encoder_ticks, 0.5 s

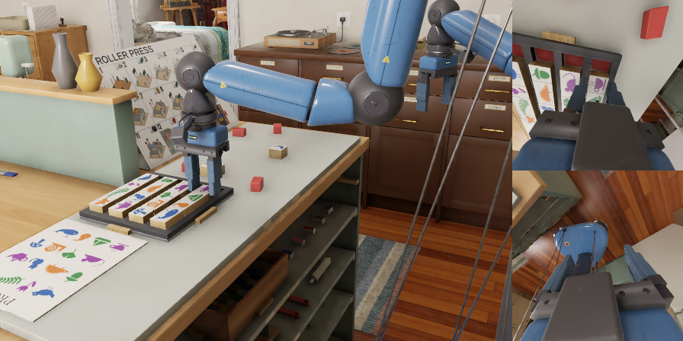R joints 0 -17 130 0 -113 0, 314 -215 106, 0 0 -100, 0 -100 0, 94. L joints 44 1 103 0 -104 -109, 343 467 53, 0 0 -100, -91 -42 0, 39. Torso joints 793. Base. Camera -479 929 456, 76 -54 -37, -59 -81 -3
2048,1851,3529,2048,764,2048,94,2545,2065,3216,2050,864,812,39,793,0,0,2048

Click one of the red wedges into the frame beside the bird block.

2048,1852,3528,2048,764,2048,94,2500,2094,3222,2050,830,892,44,793,0,0,2048
